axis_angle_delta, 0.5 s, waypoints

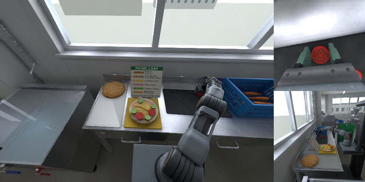R 642 -387 23, 41 -3 -91, -5 -100 1, 52. Base. Camera 20 170 648, 70 3 -72, 4 -100 0

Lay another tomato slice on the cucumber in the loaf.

position: -0.2 0.7 3.0; rotation: -0.84 0.54 0.03 0.3; gripper: 5.1
base: 0.0 0.0 0.0
